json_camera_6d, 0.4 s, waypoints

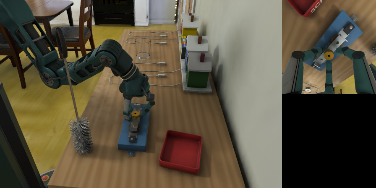R -21 67 808, 1 82 57, -100 4 -5, 45, tips 0 -31 152, 27 15 152, -27 16 152. Base. Camera 584, -1 -82 -57
{"arm": {"position": [-0.021, 0.067, 0.808], "rotation": [0.067, 0.564, -0.823, -0.998, 0.043, -0.052], "gripper": 0.045, "thumb": [0.000, -0.031, 0.152], "index": [0.027, 0.015, 0.152], "middle": [-0.027, 0.016, 0.152]}, "base": [0.000, 0.000, 0.000]}

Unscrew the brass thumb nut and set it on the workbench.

{"arm": {"position": [-0.031, 0.064, 0.814], "rotation": [-0.089, 0.566, -0.820, -0.996, -0.045, 0.077], "gripper": 0.045, "thumb": [0.000, -0.031, 0.152], "index": [0.026, 0.015, 0.152], "middle": [-0.026, 0.015, 0.152]}, "base": [0.000, 0.000, 0.000]}
